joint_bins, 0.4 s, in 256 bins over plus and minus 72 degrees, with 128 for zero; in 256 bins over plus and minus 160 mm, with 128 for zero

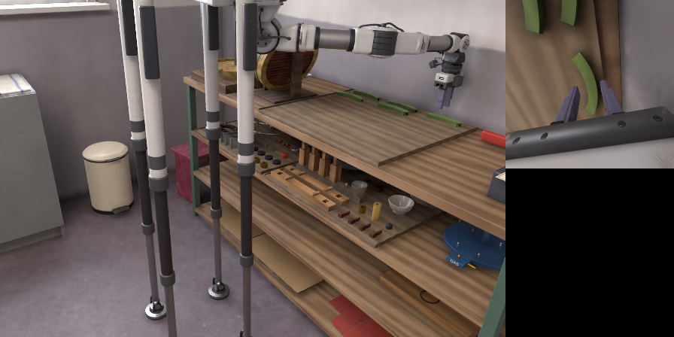R joints 33 88 -95 44 -87 85 -93, 922 -131 889, 0 1 -100, 97 25 1, 35. Torso joints 672. Base. Camera -346 -1252 1365, 36 82 -44, 92 -40 2

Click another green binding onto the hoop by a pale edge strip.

132 128 128 131 128 127 131 82 128 128 128 128
